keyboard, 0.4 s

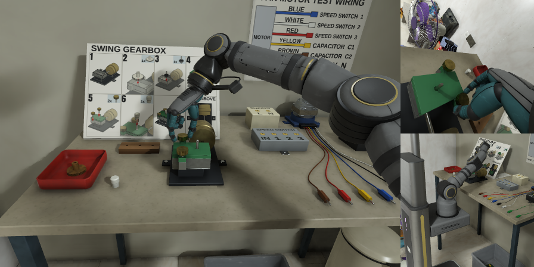R -34 241 497, 0 100 0, -85 0 -53, 17, tips 13 19 105, 13 60 106, 6 37 62. Base. Camera 1179, 2 42 91, 100 -4 0

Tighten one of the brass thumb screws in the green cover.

> x9 thumb 0 3 0 index 0 -9 0
